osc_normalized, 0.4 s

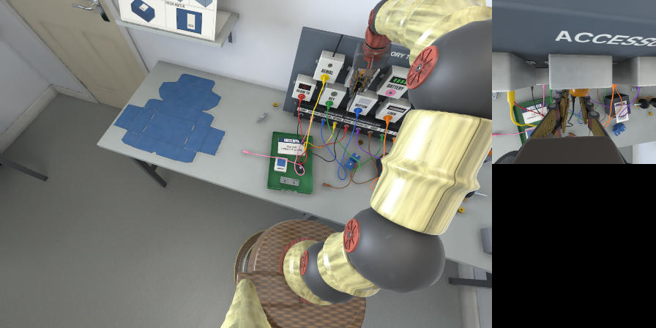R 657 -193 319, 14 -21 -97, -24 -95 18, 22. Base. Camera 39 193 907, 43 2 -90, 5 -100 0

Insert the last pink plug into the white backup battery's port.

[-0.230, 0.126, 0.166, 0.015, 0.003, 0.042, 0.66, 0.000, 0.000, 0.000]
